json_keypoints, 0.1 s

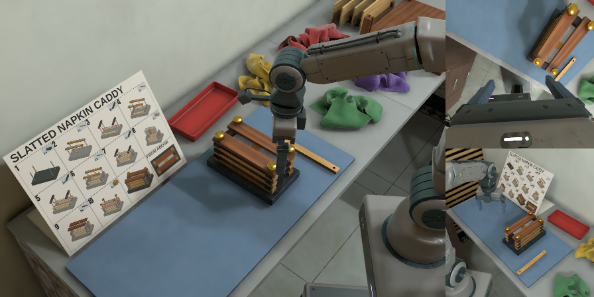R 403 -82 272, 0 0 -100, 0 -100 0, 110. Base. Camera 471 691 1091, 6 -68 -73, -100 -8 0
{"arm": {"points": [403.5, -81.7, 392.2, 403.4, -16.6, 272.2, 403.4, -146.6, 272.2]}, "base": [0.0, 0.0, 0.000]}

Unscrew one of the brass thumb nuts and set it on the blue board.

{"arm": {"points": [403.4, -81.4, 392.3, 403.4, -16.4, 272.3, 403.4, -146.4, 272.3]}, "base": [0.0, 0.0, -0.084]}
